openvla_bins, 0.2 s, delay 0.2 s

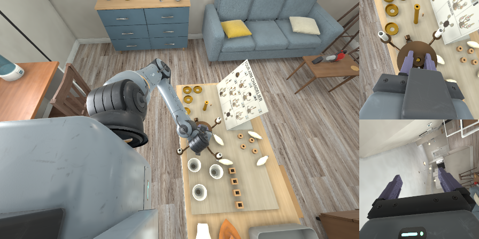R 452 483 28, 98 -11 -14, 16 20 97, 94. L 132 51 765, 25 -23 94, 93 33 -16, 31. Base. Head 85 63. Camera 1723, 0 -45 -89

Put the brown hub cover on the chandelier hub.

128 128 128 128 128 128 255 128 138 149 128 128 128 0 128 128 128 128 128
